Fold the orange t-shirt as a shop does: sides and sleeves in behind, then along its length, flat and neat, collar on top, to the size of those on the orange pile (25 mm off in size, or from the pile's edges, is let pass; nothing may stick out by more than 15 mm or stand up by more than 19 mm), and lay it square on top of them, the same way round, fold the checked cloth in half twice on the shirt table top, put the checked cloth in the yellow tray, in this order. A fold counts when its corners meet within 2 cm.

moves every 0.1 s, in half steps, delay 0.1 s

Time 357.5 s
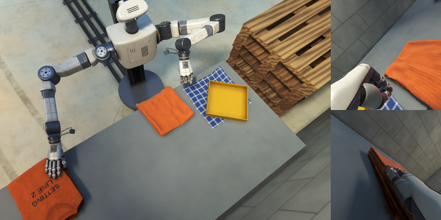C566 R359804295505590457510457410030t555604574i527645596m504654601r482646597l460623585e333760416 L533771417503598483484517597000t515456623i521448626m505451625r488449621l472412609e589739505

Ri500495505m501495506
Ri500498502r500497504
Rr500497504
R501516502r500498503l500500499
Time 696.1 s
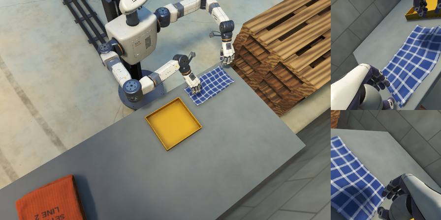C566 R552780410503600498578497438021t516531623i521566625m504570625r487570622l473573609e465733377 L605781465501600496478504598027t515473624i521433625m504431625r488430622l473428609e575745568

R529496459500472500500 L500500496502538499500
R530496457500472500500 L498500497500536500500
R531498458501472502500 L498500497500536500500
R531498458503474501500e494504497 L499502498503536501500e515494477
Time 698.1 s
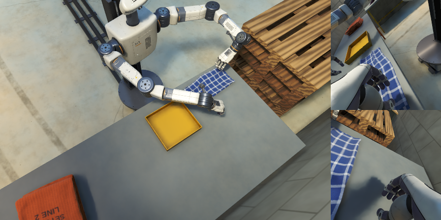C566 R582784374499600501598501520029t515525624i521569625m504569625r487570622l473573609e481745389 L602787462500600500582500557029t515475624i521431625m504431625r488430622l473428609e585747542

L500500500500500500500
hold
hold
L499498498
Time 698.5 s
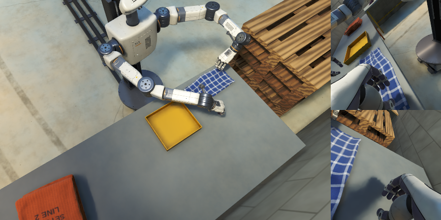C566 R582784374499600500598501521029t515525624i521569625m504569625r487570622l473573609e482745390 L602787462500600501583500557029t515475624i521431625m504431625r488430622l473428609e585747542

L499500494 B500500502
L498500489500502500500 B500500504
L496500486500504500500 B500500507
L495500480500504500500 B500500509
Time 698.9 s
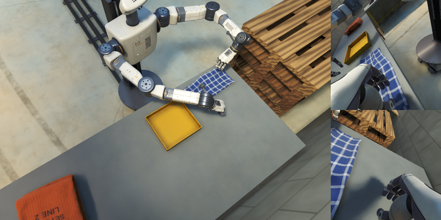C566 R583784375499600500598501521029t515525624i521569625m504569625r487570622l473573609e483745390 L602787462500600501582500557029t515475624i521431625m504431625r488430622l473428609e585747542

L495500475500504500500 B500500510
L493500472500506500500 B500500512
L490500467500506500500 B500500514
L490500464500506500500 B500500516
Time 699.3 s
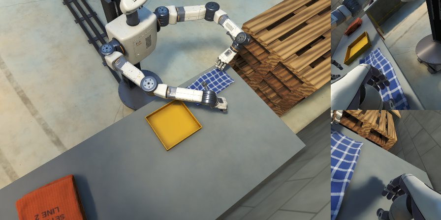C566 R587784380499600500597501525029t515525624i521569625m504569625r487570622l473573609e486745391 L602787462500600501583500556029t515475624i521431625m504431625r488430622l473428609e585747541

L490500459500508500500 B500500518
L491500457500508500500 B500500519
L489500453499508498500e507492456 B500500520
L487500450499510498500 B500500521
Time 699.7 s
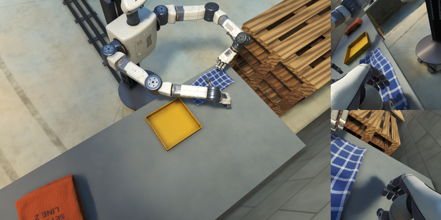C566 R593784387499600500595501530029t515525624i521569625m504569625r487570622l473573609e492745393 L602787462500600501582500557029t515475624i521431625m504431625r488430622l473428609e584747540

L484500449500510500500 B500500523
L486500448500510500500 B500500523
L485500446500510500500 B500500524
L485500446500510500500 B500500524
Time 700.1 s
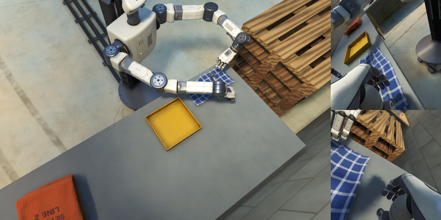C566 R601784398499600500593501536029t515525624i521569625m504569625r487570622l473573609e499745396 L602787461500600501583499556029t515475624i521431625m504431625r488430622l473428609e582746540

L485500446500510500500 B500500524
L485500446500510500500 B500500523
L485500446500510500500 B500500523
L485500446500510500500e501492446 B500500523
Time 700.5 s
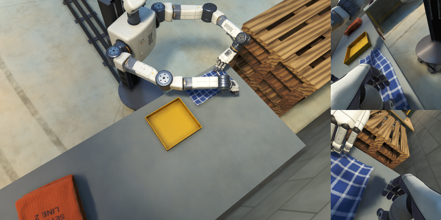C566 R608784409499600500590501543029t515525624i521569625m504569625r487570622l473573609e506745400 L602787461500600501583499556029t515475624i521431625m504431625r488430622l473428609e580747538

L486500448500510500500 B500500523
L488500452500510500500 B500500522
L489500453500508500500 B500500520
L488500456500508500500 B500500519
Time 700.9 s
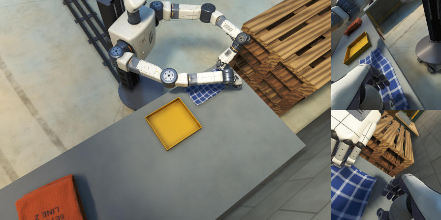C566 R613784420499600500587501549029t515525624i521569625m504569625r487570622l473573609e512745404 L602787461500600501583500556029t515475624i521431625m504431625r488430622l473428609e577746536

L487500459499508498500 B500500518
L489500462499508498500 B500500517
L491500466500506500500 B500500514
L493500472500504500500 B500500512
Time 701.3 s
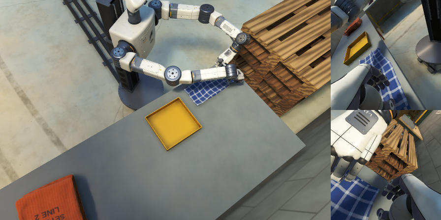C566 R617784428499600500584501554029t515525624i521569625m504569625r487570622l473573609e518745408 L602787461500600500583499556029t515475624i521431625m504431625r488430622l473428609e575746534

L495500475500504500500 B500500511
L495500480500504500500 B500500509
L496500486 B500500507
L496500489500502500500 B500500504
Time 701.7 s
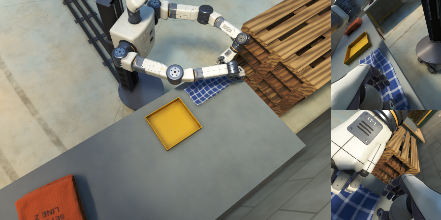C566 R619784434499600500583501556029t515525624i521569625m504569625r487570622l473573609e520745410 L602787461500600501583500556029t515475624i521431625m504431625r488430622l473428609e573746532

hold
hold
hold
hold
R501504502 L500502500
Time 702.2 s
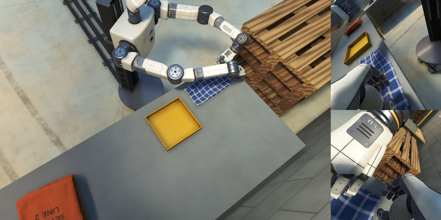C566 R620784434499600500583501556029t515525624i521569625m504569625r487570622l473573609e521745411 L602787461500600501583500556029t515475624i521431625m504431625r488430622l473428609e573746532

R499508503 L500506500
R499512503 L501510502
R499516503 L501512502
R501520506 L501516502
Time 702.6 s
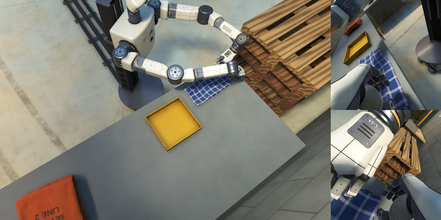C566 R620786435499600500583500556029t515525624i521569625m504569625r487570622l473573609e521745410 L602788461500600501583500556029t515475624i521431625m504431625r488430622l473428609e573746532

R500524507 L499520503
R501526509 L500520504
R500526507 L502520503
R501522506 L501516502
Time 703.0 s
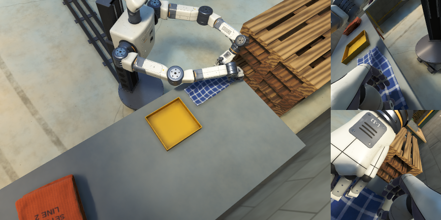C566 R620790436499600500583501556029t515525624i521569625m504569625r487570622l473573609e521748410 L602791461500600501583500556029t515475624i521431625m504431625r488430622l473428609e573748533

R500520504 L500514500
R500514504 L500510500499498498500
R500510504 L501508502
L501504502
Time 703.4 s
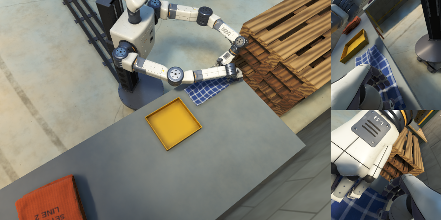C566 R620794437499600500583501556029t515525624i521569625m504569625r487570622l473573609e521750411 L602794462500600500582499557029t515475624i521431625m504431625r488430622l473428609e573750533

hold
hold
R499506498498498501500 L496506498
R497512499 L495512496
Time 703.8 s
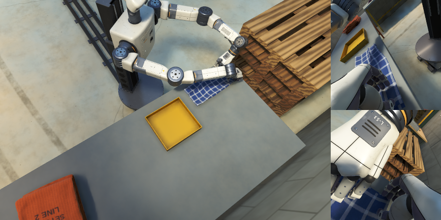C566 R620795437499600500583501556029t515525624i521569625m504569625r487570622l473573609e521751411 L602795462501600500582499557029t515475624i521431625m504431625r488430622l473428609e573750534

R497516499 L495516496501502502500
R499514498 L498514497
R499514498 L498512497
R500512500 L500512500
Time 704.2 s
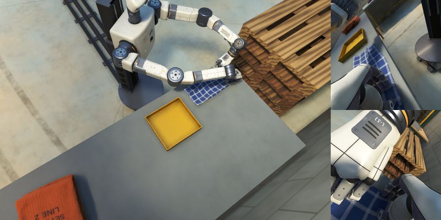C566 R619798437499600499582501557029t515525624i521569625m504569625r487570622l473573609e521752411 L602798461500600501583500556029t515475624i521431625m504431625r488430622l473428609e573751533

R500508500 L500510500
R500506500 L500506500
L500502500
hold
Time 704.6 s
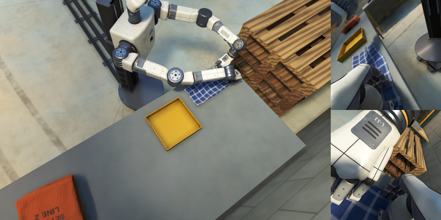C566 R619799437499600499582501557029t515525624i521569625m504569625r487570622l473573609e521753411 L601799461500600501583500556029t515475624i521431625m504431625r488430622l473428609e572752533

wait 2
Rm501501500
L500502500
R500504500 L500504500
R500506500i500501500 L500506500
R500508500m500500501 L500508500i500499501
R500510500
L503510501t500500501
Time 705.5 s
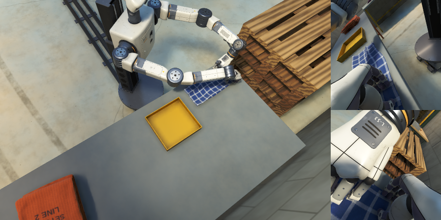C566 R619799437499600499582501557029t515525624i521569625m504569625r487570622l473573609e521753411 L601799461500600500583500556029t515476624i521432625m504431625r488430622l473428609e572753533

Rt500499500
R500512500r501500500 Li500498501
Rm499501500
L502512499i501497500
Rr500501499
Rm500501501
Rt500499501i500501501
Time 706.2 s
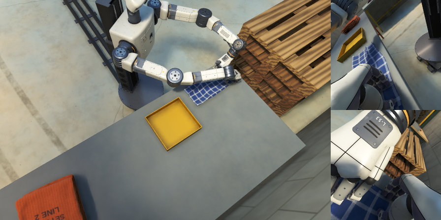C566 R619799437500600499582501557029t515524624i521569625m504569625r488570621l473573609e521754411 L601799461500600500583500556029t515475625i521431625m504431625r488430622l473428609e572753532

hold
R502512499t500504500i500496500m500496500r500497501l500495500 Lt500494499i500504500m500504500r500505500l500505500
Rt500506500i500495500m500495500
Rt500506500i500494500m500495500r500496501l500495500 Li500505500r500505500
Rt500505500i500495500m500495500r500495500l500495500 Lt500496500i500505500m500504500r500505500l500505500
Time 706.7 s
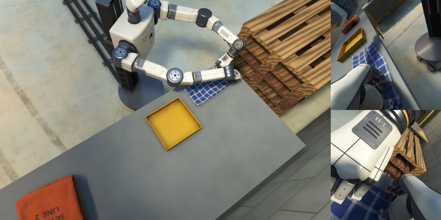C566 R619799437500600500582500557023t515528625i521566625m504566625r488567622l473568609e521754411 L601799461500600500583499556023t515472624i521434625m504434625r488435622l473432609e572753532

Rt500505500i500495500m500495500r500495500 L503510501t500497500i500504500m500504500r500505500l500505500
Rt500506499i500494500m500495500r500495500l500496500 Lt500502500i500505500r500505500l500505500
Rt500506499m500495500r500495500l500496500 L503512501i500505500m500504500r500505500l500506500
Rt500506500i500494500m500495500r500495500l499496500 Li500505500m500504500r500505500l500506500
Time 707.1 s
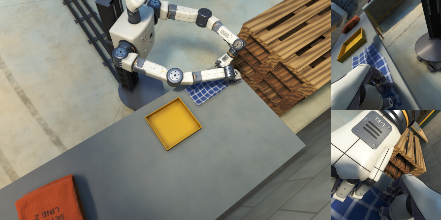C566 R619799437500600500582500557013t515532625i521560626m504560625r488562622l473564609e521753411 L601799461500600500583500556017t515470624i521439625m504438625r488440622l473438609e572753532

Rt500505500i500494500m500495500r500495500l500496500 Li500505500m500504500r500505500l500506500
Rt500505500i500494500m500495500r500495500l500496500 Li500505500m500504500r500505500l500506500
Rt500507499i500493499m500495500r500495500l500496500 Li500505500m500504500r500505500l500506500
Rt500507499i500493499m500495500r500495500l500496500 Li500506500m500504501r500505500l500506500
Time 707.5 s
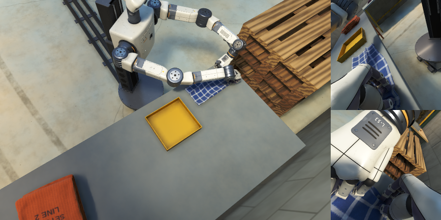C566 R619799437500600500582501557003t515536625i521554626m504554625r488556622l473559609e521753411 L601799461500600500583500556015t515473624i521444626m504443625r488446622l473445610e572753532

Rt500507500i500494499m500495500r500495500l500496500 Li500506499m500504500r500506500l500505500
Rt500503499i500499499m500494499r500494500l500496500 Li500506499m500505500
Rt500506498i500497499m500498499l500493500 Li500506499m500506500
Rt501511497i500493498m501497499
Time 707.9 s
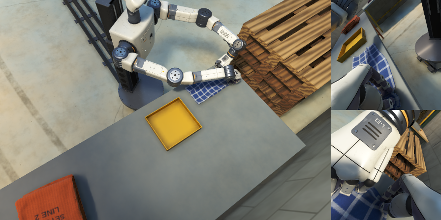C566 R619799438499600499582501557000t515537626i521552626m504551626r488549622l473554609e521753411 L601799461500600500583500556009t515473624i522450625m504447625r488452622l473451610e572753532

Rt501516495i499491497m501497498 Lm500505500
Ri499491497 Lt500493500i499501500m500501500
Lt501488498i499502499m500501499
Lt501486498i499503499m500501499
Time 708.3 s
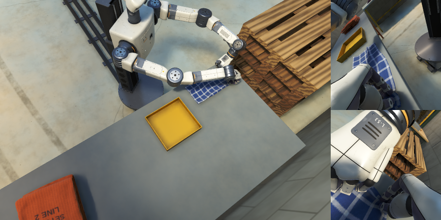C566 R619799437499600499582501557000t515537626i521552626m504551626r488548622l473549609e521753411 L601799461501600500583499556004t515471624i521454624m504452625r488453622l473451610e572753533

Lt501488497i499505498m500502499
hold
Lt501490497m501502499
Rt501517494i499491496m500496498 Lt501488497i500507497m501503499
Rt502522492i499488496m500494498 Lt502483495i500510496m501504498
Rt502523491m500494497
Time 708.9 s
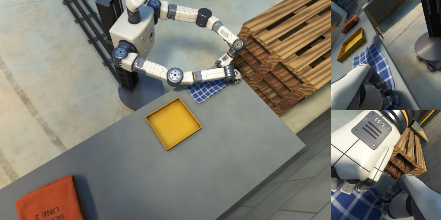C566 R619799437499600499582501557000t515537626i521551626m504551626r488547622l473549609e521753411 L601800461501600500583499556000t515467624i520452625m504453624r488453622l473451610e572753533

Lt502482494m500504498
Li497509496
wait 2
Lm500504498
R501512497 L502508499
R500508496 L500504500
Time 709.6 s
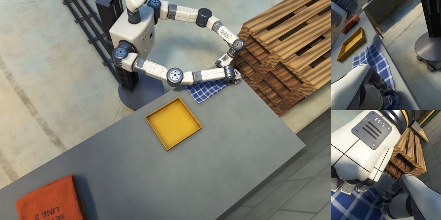C566 R619799437499600499582501557000t515538625i521551626m504551625r488547622l473549609e521753411 L601800461501600500583499556000t515467624i522453624m504453624r488453622l473451610e572753533

R500502496 L499498498
R497492495 L498490497500498500500i498509496
R493482492 L494480494
R489472493t502522492 L491470493m501505498
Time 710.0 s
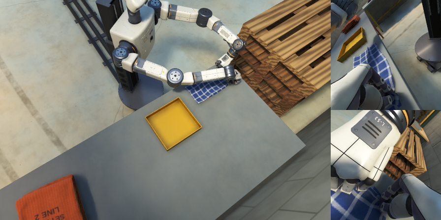C566 R619798437499600499582502557000t515538625i522552626m504551625r488547622l473549609e521753410 L601798461501600501582499557000t515467624i522454624m504453625r488453622l473451610e573753533

R487468494 L488466491
R488468491500502500500 L488468491
R487470489 L487470489
R484472489 L484472489
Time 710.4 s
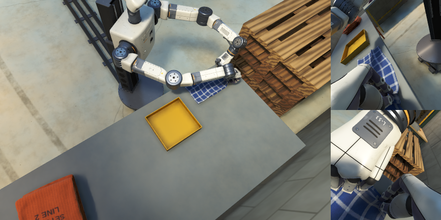C566 R616792435499600499583501556000t515538625i522552626m504551625r488547622l473549609e519751406 L599792459501600501582499557000t515467624i522454624m504453625r488453622l473451610e573750533

R481472488 L483472487
R480474486 L481474488
R480476486 L481476488
R480478486 L480476486
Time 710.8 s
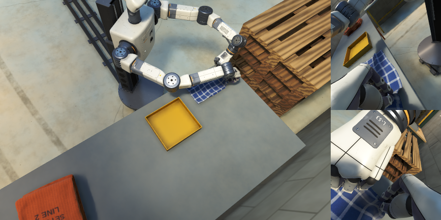C566 R612787432499600499583501556000t515538625i522552626m504551625r488547622l473549609e516749400 L595786456501600501582499557000t515467624i522454624m504453625r488453622l473451610e573748533

R477478485 L479478484e501484495
R476478484 L478480483501500502500
R475480482 L477482485
R474484483 L476484484
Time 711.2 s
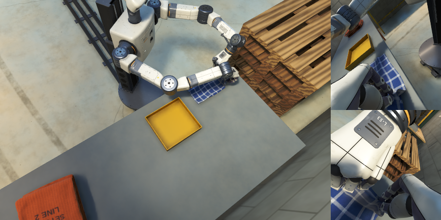C566 R608782429499600499583501556000t515538625i522552626m504551625r488547622l473549609e513747394 L591782453500600501582499557000t515467624i522454624m504453625r488453622l473451610e573745532

R474486483 L475484482
R473486481e477490469 L474486480
R473488481 L473488481
R472490480 L474492483
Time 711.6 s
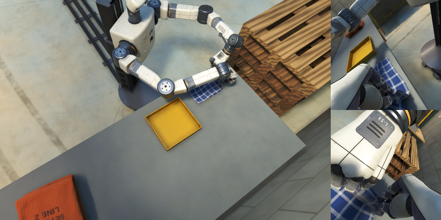C566 R602779425499600499583501556000t515538625i522552626m504551625r488547622l473549609e508746388 L586779449500600501582499557000t515467624i522454624m504453625r488453622l473451610e572744531

R475494482 L476494484
R476496484 L479496484
R481496488 L483496487
R485496490 L488498491
